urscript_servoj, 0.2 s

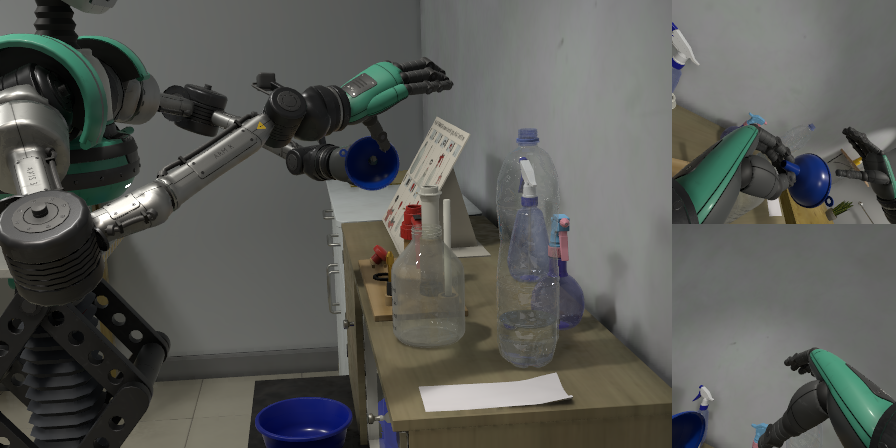R joints 25 61 -19 126 29 -22 62, 533 -150 1227, 62 61 -50, 64 -2 77, 96, tips 15 -12 123, 21 106 124, 4 106 125, -13 107 122, -28 104 102. L joints 71 60 -90 112 72 14 91, 496 28 1131, -1 -100 1, -100 1 0, 3, tips 16 -35 125, 24 -58 126, 6 -48 122, -10 -43 56, -22 -42 51. Torso joints 337. Base. Camera 363 -1371 1331, 5 98 -21, 100 -6 -5
servoj([0.4417, 1.0579, -0.3298, 2.1968, 0.5073, -0.3802, 1.0894]) # right
rq_move(0) # right
set_thumb([0.015, -0.012, 0.123]) # right
set_index([0.021, 0.106, 0.124]) # right
set_middle([0.004, 0.106, 0.125]) # right
set_ring([-0.013, 0.107, 0.122]) # right
set_little([-0.028, 0.104, 0.102]) # right
servoj([1.2391, 1.0555, -1.5705, 1.9492, 1.2548, 0.2386, 1.5961]) # left
rq_move(247) # left
set_thumb([0.016, -0.035, 0.125]) # left
set_index([0.024, -0.058, 0.126]) # left
set_middle([0.006, -0.048, 0.122]) # left
set_ring([-0.010, -0.043, 0.056]) # left
set_little([-0.022, -0.042, 0.051]) # left
set_torso([0.337])
set_base([0.000, 0.000, 0.0000])

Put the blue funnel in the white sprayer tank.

servoj([0.3397, 1.0815, -0.2624, 2.2295, 0.6864, -0.5385, 1.2845]) # right
servoj([1.2386, 1.0558, -1.5697, 1.9497, 1.2560, 0.2382, 1.5950]) # left
rq_move(255) # left
set_thumb([0.021, -0.048, 0.121]) # left
set_index([0.021, -0.045, 0.121]) # left
set_base([0.000, 0.000, -0.0001])
